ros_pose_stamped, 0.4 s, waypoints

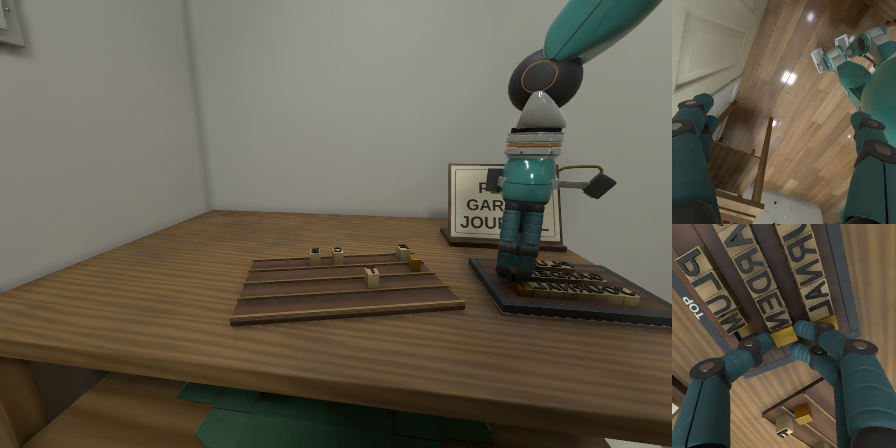R 249 -501 34, -1 3 -100, -24 97 3, 16, tips 0 -18 145, 12 17 147, -12 13 145. L 194 339 275, 1 0 -100, -50 -87 -1, 126, tips 0 75 145, 12 -74 147, -12 -74 147. Base. Head -46 16. Camera 168 -67 199, 67 -69 -27, -72 -70 0
right_pose: {position: {x: 0.2486, y: -0.5008, z: 0.0339}, orientation: {x: 0.121, y: -0.992, z: -0.014, w: 0.006}}
right_gripper: {position: 0.0161}
right_thumb: {thumb_x: 0.0000, thumb_y: -0.0182, thumb_z: 0.1455}
right_index: {index_x: 0.0115, index_y: 0.0175, index_z: 0.1470}
right_middle: {middle_x: -0.0115, middle_y: 0.0126, middle_z: 0.1447}
left_pose: {position: {x: 0.1936, y: 0.3392, z: 0.2746}, orientation: {x: -0.966, y: 0.260, z: -0.003, w: 0.003}}
left_gripper: {position: 0.1261}
left_thumb: {thumb_x: 0.0000, thumb_y: 0.0751, thumb_z: 0.1454}
left_index: {index_x: 0.0115, index_y: -0.0741, index_z: 0.1465}
left_middle: {middle_x: -0.0115, middle_y: -0.0741, middle_z: 0.1465}
base: {forward: 0.0000, left: 0.0000, turn_left: 0.000}
head: {pan: -0.799, tilt: 0.276}

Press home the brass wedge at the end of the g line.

right_pose: {position: {x: 0.2491, y: -0.4972, z: 0.0485}, orientation: {x: 0.083, y: -0.997, z: 0.001, w: 0.009}}
right_gripper: {position: 0.0238}
right_thumb: {thumb_x: 0.0000, thumb_y: -0.0214, thumb_z: 0.1455}
right_index: {index_x: 0.0115, index_y: 0.0211, index_z: 0.1472}
right_middle: {middle_x: -0.0115, middle_y: 0.0181, middle_z: 0.1457}
left_pose: {position: {x: 0.1937, y: 0.3392, z: 0.2746}, orientation: {x: -0.966, y: 0.260, z: -0.003, w: 0.003}}
base: {forward: 0.0002, left: 0.0000, turn_left: 0.000}
